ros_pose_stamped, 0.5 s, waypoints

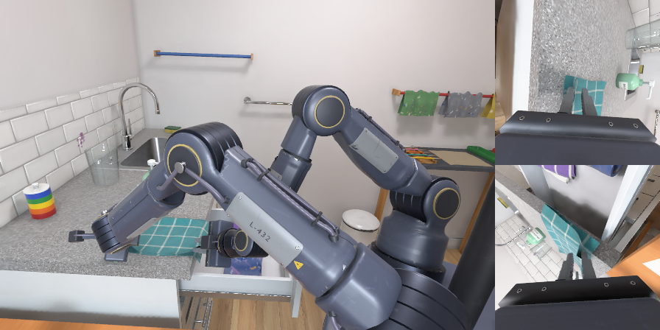R 544 48 943, 85 -11 -52, -36 60 -72, 15. L 727 155 942, 62 -43 -66, 36 -59 72, 15. Base. Camera 105 506 1451, 49 -78 -39, -84 -55 3
right_pose: {position: {x: 0.5437, y: 0.0485, z: 0.9425}, orientation: {x: -0.365, y: 0.791, z: -0.261, w: 0.415}}
right_gripper: {position: 0.0150}
left_pose: {position: {x: 0.7266, y: 0.1549, z: 0.9416}, orientation: {x: 0.859, y: 0.303, z: 0.241, w: 0.334}}
left_gripper: {position: 0.0150}
base: {forward: 0.0000, left: 0.0000, turn_left: 0.000}

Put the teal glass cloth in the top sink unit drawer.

right_pose: {position: {x: 0.5208, y: 0.0666, z: 0.9651}, orientation: {x: -0.366, y: 0.791, z: -0.262, w: 0.414}}
right_gripper: {position: 0.0200}
left_pose: {position: {x: 0.7125, y: 0.1791, z: 0.9653}, orientation: {x: 0.859, y: 0.304, z: 0.241, w: 0.335}}
left_gripper: {position: 0.0236}
base: {forward: -0.0001, left: 0.0001, turn_left: 0.000}
